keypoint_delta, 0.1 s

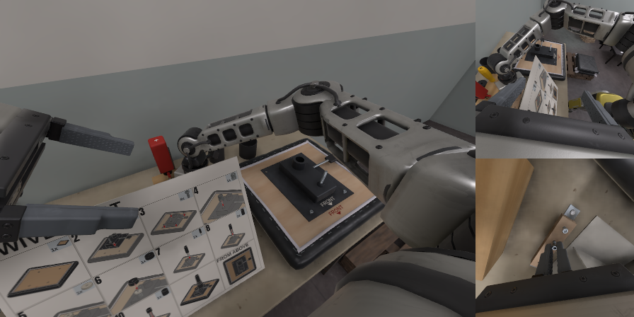R -119 479 335, -4 98 -17, 96 0 -27, 10. L -134 157 148, 74 58 34, 42 0 -91, 110. Base. Head -29 41. Camera 1264, 0 66 75, 100 0 0

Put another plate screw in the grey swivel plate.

R510471506510500496491500501 L500500500 B500500500 E499500
